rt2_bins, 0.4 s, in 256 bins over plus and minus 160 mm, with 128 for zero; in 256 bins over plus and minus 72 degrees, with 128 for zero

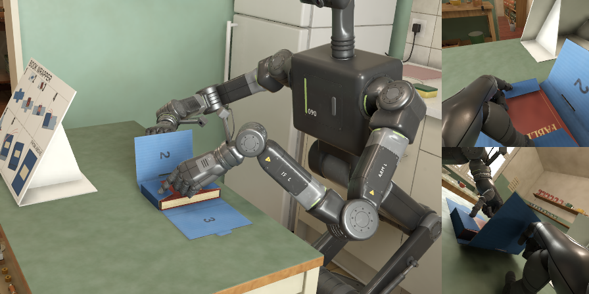R 536 -149 39, 41 53 -74, 46 58 67, 34, tips 15 13 109, 16 81 110, 7 44 74, -10 40 66, -22 39 60. L 562 13 39, -2 -58 -82, -100 3 0, 69, tips 16 9 124, 15 -108 123, 6 -44 74, -10 -40 66, -22 -39 60. Base. Camera 1144 1033 589, -52 -78 -35, -84 54 5

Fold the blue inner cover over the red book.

0 129 153 123 125 129 127 163 128 128 128 128 128 128 128 128 128 128 128 128 128 128 128 128 128 128 128 128 128 73 128 128 128 128 128 128 128 128 128 128 128 128 128 128 128 128 128 128
